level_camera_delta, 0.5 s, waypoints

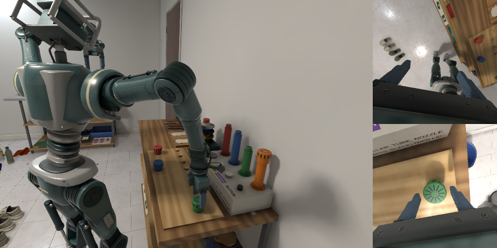R 75 520 619, 7 100 2, 29 0 -96, 69. L -524 80 1142, 0 100 0, 90 0 -44, 110. Base. Camera 583, 2 32 95, 100 -5 0

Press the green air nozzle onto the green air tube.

R499520499500500500500 L500500500 B500500500
